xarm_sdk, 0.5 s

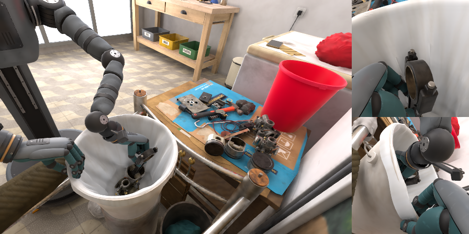R 510 5 656, 38 15 -91, 12 97 21, 0, tips 16 37 125, 22 52 126, 4 50 125, -13 49 122, -28 50 109. L 554 196 558, 37 -8 -93, -3 -100 7, 4, tips 16 -32 124, 16 -57 125, 7 -45 63, -10 -43 56, -22 -41 51. Camera 847 -25 1085, -47 61 -64, 72 68 12
right.set_servo_cartesian([510.0, 5.2, 655.8, 166.9, 20.7, 168.5])
right.set_gripper_position(0)
right.move_thumb(15.5, 36.8, 124.7)
right.move_index(21.8, 51.7, 126.1)
right.move_middle(4.2, 50.2, 125.3)
right.move_ring(-13.2, 49.3, 122.5)
right.move_little(-27.6, 49.6, 108.9)
left.set_servo_cartesian([553.9, 196.2, 557.8, 175.6, -21.8, -0.3])
left.set_gripper_position(33)
left.move_thumb(16.4, -32.1, 123.9)
left.move_index(16.0, -56.7, 124.9)
left.move_middle(6.6, -45.0, 62.5)
left.move_ring(-10.1, -43.2, 55.7)
left.move_little(-21.9, -41.5, 50.9)

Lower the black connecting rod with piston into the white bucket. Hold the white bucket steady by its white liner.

right.set_servo_cartesian([510.2, 5.1, 655.1, 166.9, 20.7, 168.5])
right.move_thumb(19.1, 71.7, 107.2)
right.move_index(18.5, 29.7, 115.8)
right.move_middle(4.9, 40.5, 119.8)
right.move_ring(-12.5, 47.4, 121.6)
right.move_little(-27.7, 49.4, 109.1)
left.set_servo_cartesian([554.0, 196.4, 556.2, 175.7, -21.7, -0.4])
left.set_gripper_position(58)
left.move_thumb(16.5, -29.9, 124.2)
left.move_index(16.0, -59.5, 125.2)
left.move_middle(6.6, -45.0, 62.4)
left.move_ring(-10.2, -43.4, 55.6)
left.move_little(-21.5, -41.5, 50.9)
